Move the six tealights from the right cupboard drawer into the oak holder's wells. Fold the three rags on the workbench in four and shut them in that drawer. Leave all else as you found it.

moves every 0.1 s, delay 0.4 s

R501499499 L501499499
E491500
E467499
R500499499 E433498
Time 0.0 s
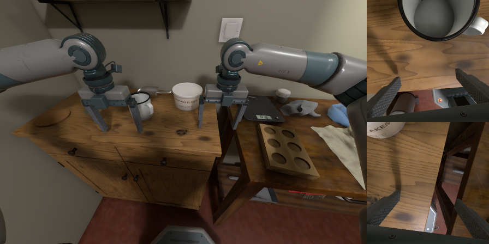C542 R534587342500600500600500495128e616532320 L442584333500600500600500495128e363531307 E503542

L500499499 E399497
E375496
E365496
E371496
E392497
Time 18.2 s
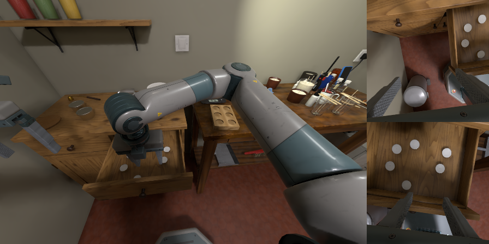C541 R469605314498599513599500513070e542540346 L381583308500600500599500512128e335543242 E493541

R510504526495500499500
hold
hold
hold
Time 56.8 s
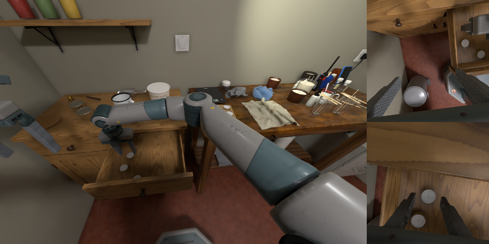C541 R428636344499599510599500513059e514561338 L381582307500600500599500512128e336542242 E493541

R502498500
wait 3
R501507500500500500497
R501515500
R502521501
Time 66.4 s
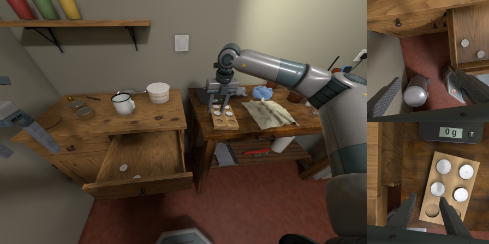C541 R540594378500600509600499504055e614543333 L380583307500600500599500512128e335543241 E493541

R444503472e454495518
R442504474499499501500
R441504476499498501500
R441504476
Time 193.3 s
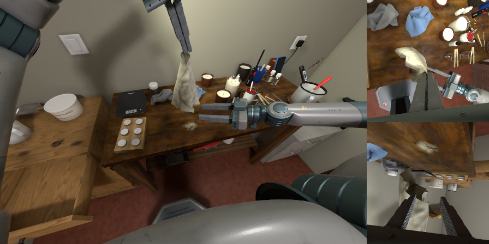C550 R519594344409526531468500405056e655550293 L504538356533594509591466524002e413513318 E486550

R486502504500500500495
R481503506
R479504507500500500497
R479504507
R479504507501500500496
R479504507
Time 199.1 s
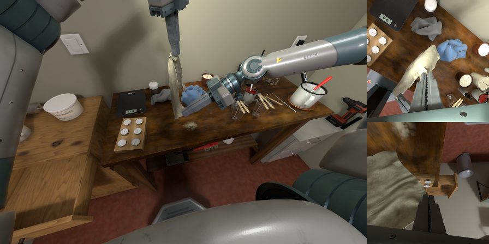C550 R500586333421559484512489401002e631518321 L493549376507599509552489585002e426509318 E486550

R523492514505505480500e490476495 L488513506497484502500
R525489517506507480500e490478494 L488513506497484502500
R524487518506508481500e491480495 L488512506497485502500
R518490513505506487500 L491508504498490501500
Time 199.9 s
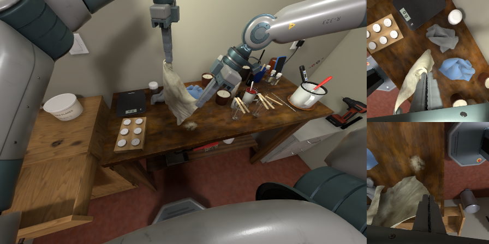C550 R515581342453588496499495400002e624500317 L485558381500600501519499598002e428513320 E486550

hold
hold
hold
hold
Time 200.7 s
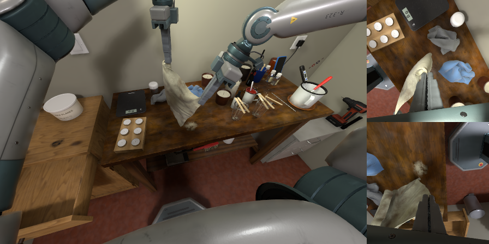C550 R517580343457590498496496400002e623497316 L484558382500600501516499599002e429514321 E486550

hold
hold
hold
hold
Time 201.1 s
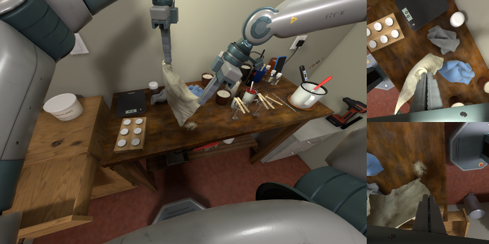C550 R517580343457590498496496400002e623497316 L484558382500600501516499599002e429514321 E486550

hold
hold
hold
hold
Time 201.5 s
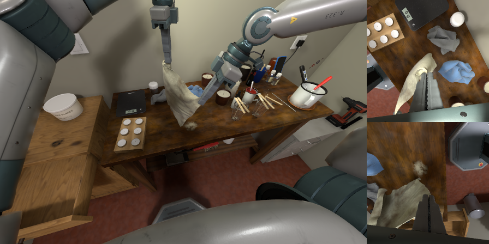C550 R517580343457590498496496400002e623497316 L484558382500600501516499599002e429514321 E486550

hold
hold
hold
hold
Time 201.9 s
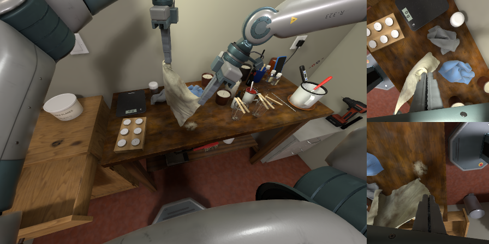C550 R517581343457590498496496400002e623497316 L484558382500600501516499599002e429514321 E486550

hold
hold
hold
hold
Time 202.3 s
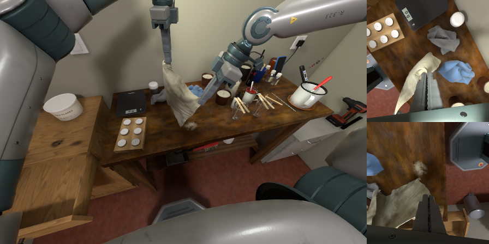C550 R517581343457590498496496400002e623497316 L484558382500600501516499599002e429514321 E486550

hold
hold
hold
hold
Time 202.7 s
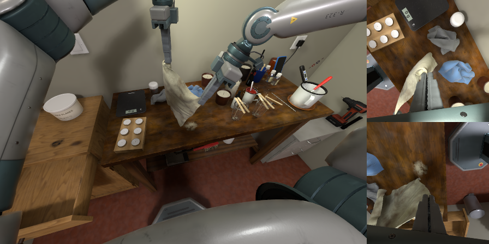C550 R517580343457590498496496400002e623497316 L484558382500600501516499599002e429514321 E486550

hold
hold
L499499498499500500500
hold
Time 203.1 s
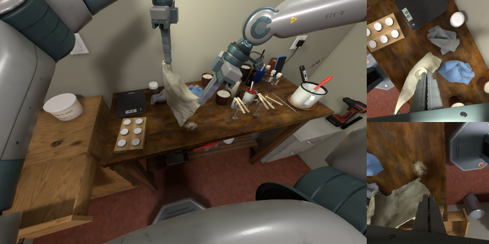C550 R517580343457590498496496400002e623497316 L484558382500600501516499599002e429514321 E486550

hold
hold
hold
hold
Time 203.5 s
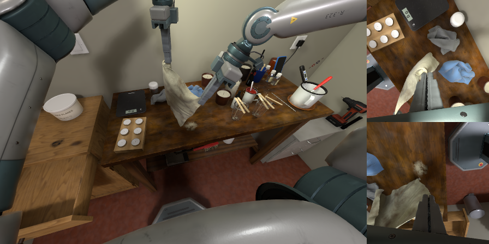C550 R517580343457590498496496400002e623497316 L484558382500600500516500599002e429514321 E486550

hold
hold
hold
hold
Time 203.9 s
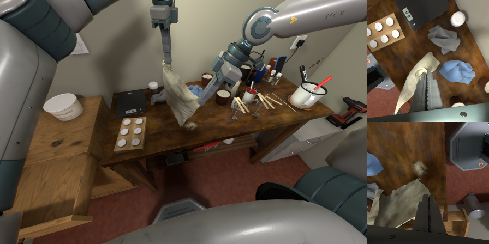C550 R517581343457590498496496400002e623497316 L484558382500600500516500599002e429514321 E486550

hold
hold
hold
hold
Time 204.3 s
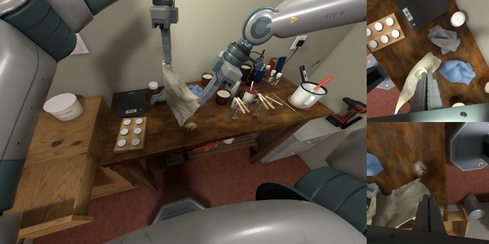C550 R517580343457590498496496400002e623497316 L484558382500600500516500599002e429514321 E486550

hold
hold
hold
hold
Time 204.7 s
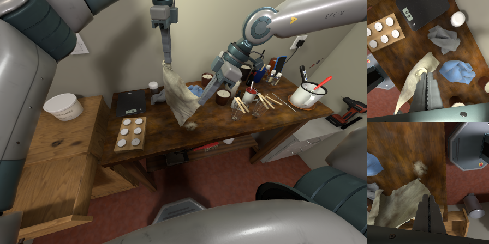C550 R517580343457590498496496400002e623497316 L484558382500600500516500599002e429514321 E486550

hold
hold
hold
hold
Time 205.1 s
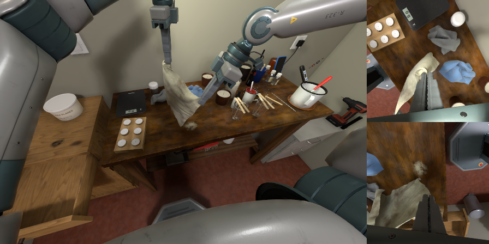C550 R517580343457590498496496400002e623497316 L484558382500600500516500599002e429514321 E486550

hold
hold
R507493504501498495500e499502504 L493501490500499500500
R515487510502495491500e497503505 L487503481500498500500e475499496
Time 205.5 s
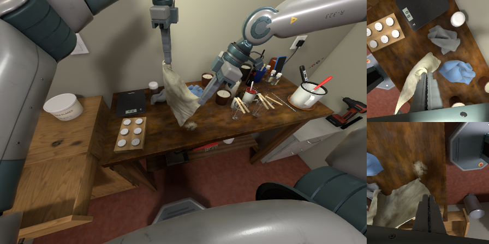C550 R517580343457590498496496400002e623497316 L484558382500600500516500599002e429514321 E486550

R520481515503494487500e496503507 L482505474500497500500e465496493
R522480516503493486500e493502508 L481506472e465492490
R522479516503493485500e490496507 L483506471499497499500e469493490
R523481516502493486500 L486507471
R522484517502493487500e488496508 L490506471
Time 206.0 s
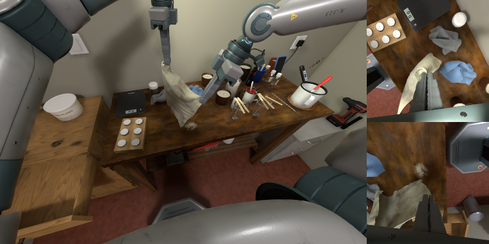C550 R519579344460592498498497400002e623498316 L483559380500600500515500599002e425514320 E486550

R520487519502493489500e491502510 L493505471499499500500
R518490520502493490500 L497505471
R518491520502493491500 L499505472
R518492520502493491500 L500504471
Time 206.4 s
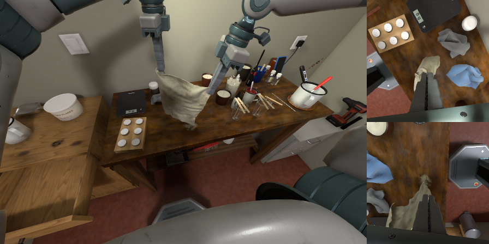C550 R527573350476597498506500400002e621497318 L477561371500600500512500599002e414511317 E486550

R518492519502493491500 L500504471
R518492520502493491500 L499504471
R519492519502493491500 L498504473
R515494514502495493500 L497503480
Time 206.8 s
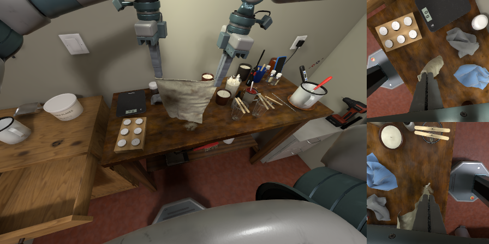C550 R533569357487599498515500401002e618497321 L476564361500600500511500599002e407511314 E486550

hold
hold
hold
hold
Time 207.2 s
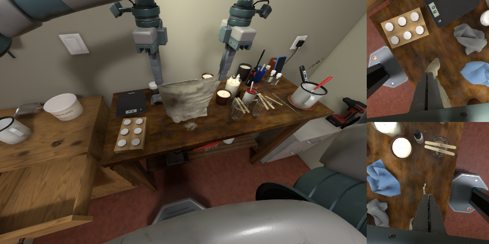C550 R539566364496600499523500403002e616497322 L478565352502600500511500599002e402511313 E486550

hold
hold
hold
hold
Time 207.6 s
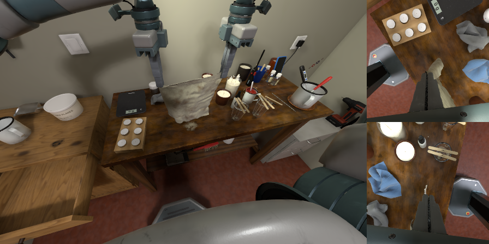C550 R540566366498600500525501403002e615496323 L479565350503600500511499599002e401512312 E486550

hold
hold
hold
hold
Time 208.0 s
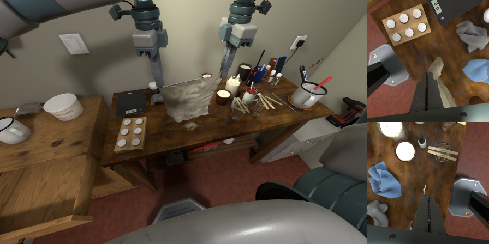C550 R540566366498600500525501403002e615496323 L479565350503600500511499599002e401512312 E486550

hold
hold
hold
hold
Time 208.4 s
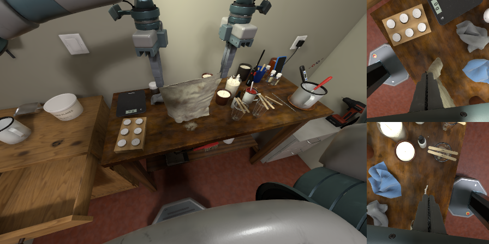C550 R540566366498600500525501403002e615496323 L479565350503600500511499599002e401512312 E486550

hold
hold
hold
hold
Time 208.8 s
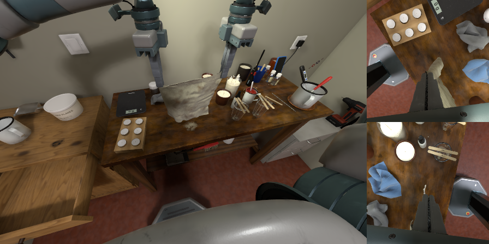C550 R540566366498600500525501403002e615496323 L479565350503600500511499599002e401512312 E486550

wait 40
R501498507 L492499505499497504500
R497497514 L492498513499494504500
R494497520 L492497521499492503500
R493497524e478496513 L491498525499492503500
R492498529e476497514 L490499530
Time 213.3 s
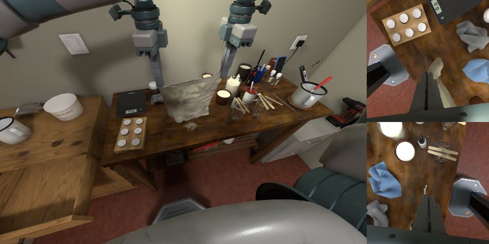C550 R540566366498600500525501403002e615496323 L479565350503600500511499599002e401512312 E486550

R491499533e474500517 L488500534500497502500
R491500538e472503519 L487501538
R490501540e470505521 L486502540
R491503539e471506520 L486504538
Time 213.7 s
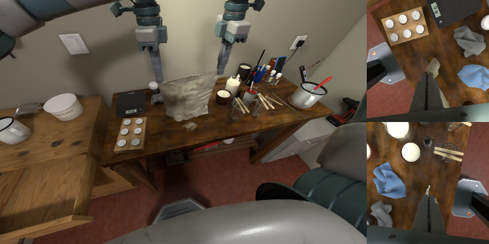C550 R537565373499600500525500403002e610496326 L478565357502600499503501600002e404512313 E486550

R492505534501500499500 L487506534
R495509523 L490509522
R499513510 L493513509
R502517498 L496518497
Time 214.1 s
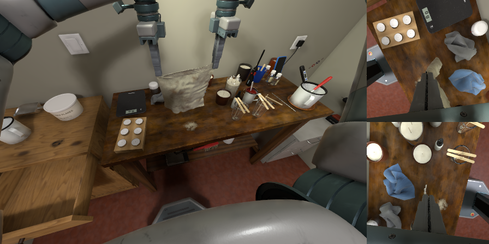C550 R534565385499600500525500403002e602496331 L475565370502600499502501600002e409513316 E486550

R504521489 L499522488
R506526481 L501526480e489511500
R507530476 L502530475
R509533471 L503533470
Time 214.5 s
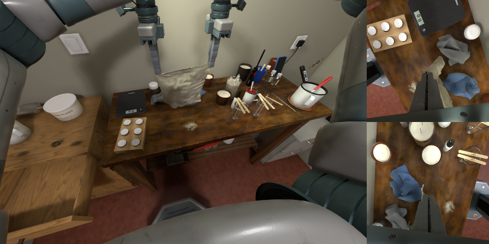C550 R532569392500600500526500403002e596498335 L473569377502600499502501600002e412516317 E486550

R510534467e519509495 L504534467
R510535466e520513496 L505535465
R510535465e522521498 L505535464
R510536465e521525500 L505536464
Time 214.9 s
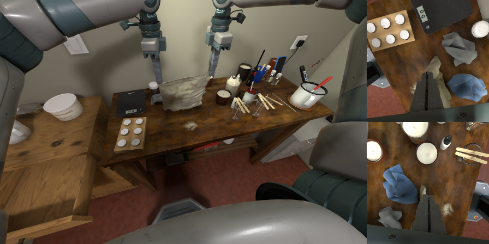C550 R533578387500600500525500403002e600501335 L474578371501600500502500600002e408519317 E486550

R510536465 L505536465
R510535465 L505536465
R509535465 L504536465
R510535465 L504535465
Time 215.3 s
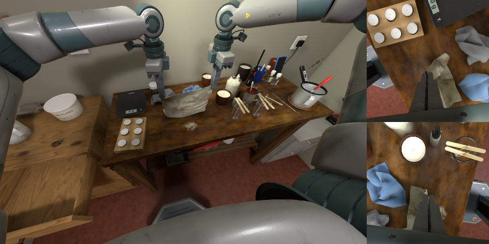C550 R536589376500600501525501403002e608505333 L477589360501600500502500600002e403524317 E486550

R510535465e515527500 L505535464
R510535465e515528500 L505536464
R510535466 L506535465e507496502
R508530471 L506530470e518457498
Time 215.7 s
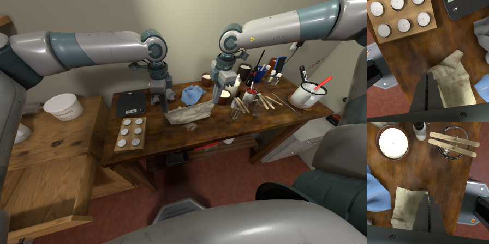C550 R539602365500600500525501403002e615512332 L480601349502600500501500600002e400530317 E486550

R507524475 L503523476e531429494
R506519479 L501519480e540423491
R506517480e507519500 L500517481e547429489
R506518480e509523500 L500518481e554438489
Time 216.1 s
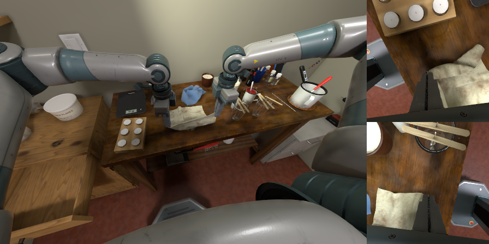C550 R542614354500600500526500403002e620520332 L483613338502600500501500600002e399535318 E486550

R506519479 L500519481e560447489
R506519479 L501519480e561457489
R505516482 L500516483e554469490
R504510488 L498510488
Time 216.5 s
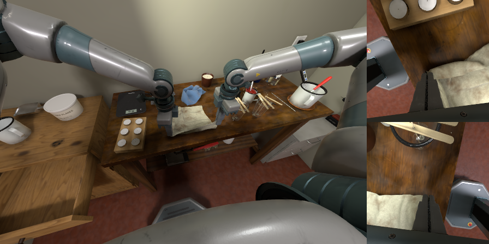C550 R544620347500600500525500403002e622524332 L485620331501600500502500600002e411511316 E486550

hold
R501501497
hold
hold
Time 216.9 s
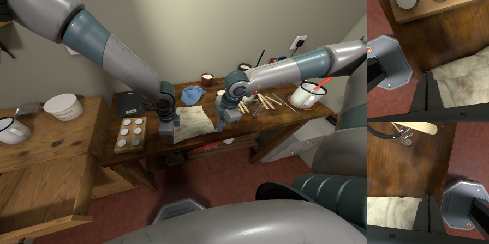C550 R545627341500600500526500403002e624531331 L486626325502600500501500600002e430495312 E486550

R501499498500500499526 L497500499500500502526
hold
hold
hold
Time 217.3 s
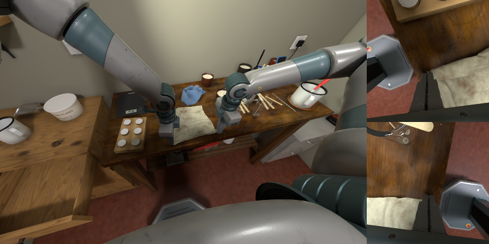C550 R545627341500600500525500403002e625531331 L486627324502600500501500600002e434493311 E486550

L499499499
hold
hold
R500489498 L500490498500506500500
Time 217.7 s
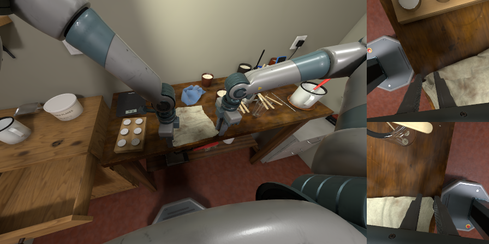C550 R546628341500600500526500403028e625531331 L485627325500600499501501600028e434493311 E486550

R500480497 L500480497500511500500
R500473498 L500474496500515500500
R500472499500500500503 L500474497500517500500
R499475507 L500479499500519500500
R498479515500500500503 L500485503500521500503
R496482522 L499490505500523500500
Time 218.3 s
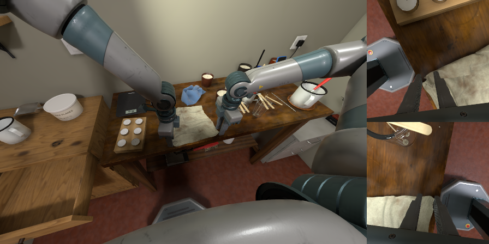C550 R546625340500600500525500403028e625530330 L485625324500600499506501600028e432492310 E486550

R495484526500500500503e492490504 L499494507500524500500
R495485527 L499495507500524499500
R496485527501500500503 L498495507500524500500e489510504
R496485527 L499495507500524500500e490510504
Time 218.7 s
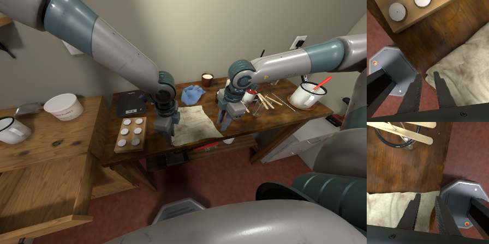C550 R546617343500600500525500403034e626527329 L486617324500600499528501596031e427490309 E486550

R496485527 L499495507500524500500e491509504
R496485528 L499495507500524500500
R495485528500501500505 L499495507500524500503
R495485528 L499495507500524500500
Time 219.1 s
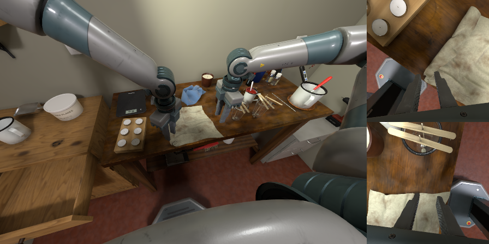C550 R545612352500600500525500403040e624524330 L486615327500600499553501585031e422494310 E486550

R495486526 L499495507501524499500
R497490518 L499494507501523499500
R498494509 L498495506500523499500
L498495506500524500500
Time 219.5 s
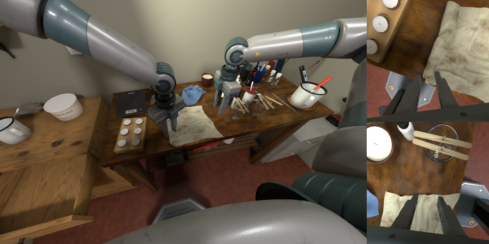C550 R543607362500600500525500403045e621522331 L485614330500600499575501566034e419496311 E486550

L499495507500524500503
L499495507500524500500e496509503
L499495508500524500500
L499495507501524500500
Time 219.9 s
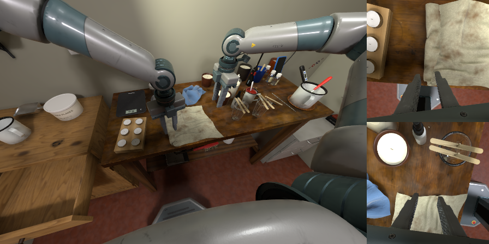C550 R542604369500600500525500403045e619521333 L485612332500600499590500543034e416500312 E486550

L499495507501524500500
L499495507501523500500
L499495507500523500500
L498495507500523500503
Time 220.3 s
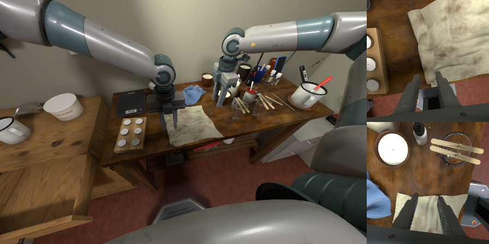C550 R542603369500600500525500403045e618521333 L485611335500600499599500516037e414503313 E486550

L499495507500524500500e496508503
L499495507500524500500e497508503
L499495506500524500500e497508503
L499495507500524500500e497509503
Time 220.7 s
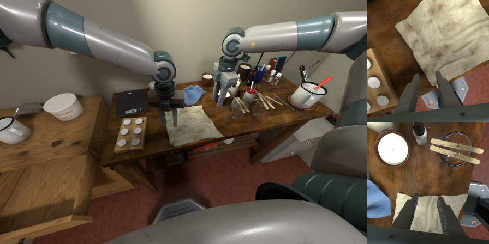C550 R542603369500600500525500403045e618521333 L485609338500600499599500488037e412505313 E486550

L499495507500524500500e497508503
L499495507500524499500
L499495507500524500503
L498495507501524500500
